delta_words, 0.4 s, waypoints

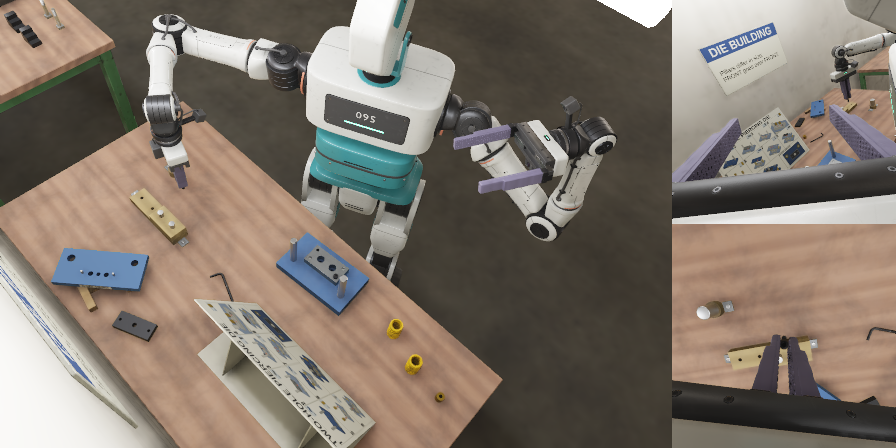R -326 1121 832, 0 100 0, 45 0 -89, 12. L 328 793 660, -97 15 -21, -17 22 96, 128. Base. Camera 1283, 6 84 54, 100 -7 0

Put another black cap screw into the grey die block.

R right 83 up 13 near 29 ccw 25 tipright 1 close 12 L right 0 B500500500
